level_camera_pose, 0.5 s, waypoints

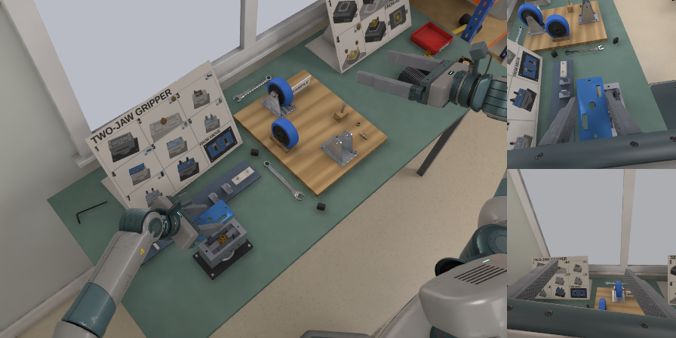R 300 697 703, -75 30 59, 66 24 72, 128. L -68 1054 506, 49 75 44, 66 1 -75, 55. Base. Camera 1212, 4 85 53, 100 -4 0
R575674426425530559566524572128 L483763377549575544566501425055 B500500500

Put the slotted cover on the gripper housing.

L491768369550575544566500425045
